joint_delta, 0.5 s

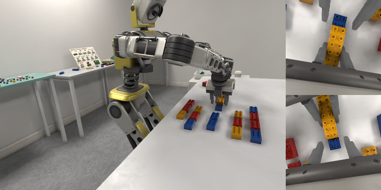R joints 88 27 -108 98 93 -47 -18, 433 -1 44, 3 42 -91, 100 -8 -1, 54. L joints 71 38 -90 97 89 -60 -38, 437 66 22, -2 -42 -91, -100 5 0, 31. Torso joints 340. Base. Camera 476 -887 373, -45 84 -31, 89 45 -7

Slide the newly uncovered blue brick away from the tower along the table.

R480497493489482516497500 L500500500500500500500490 B500500500
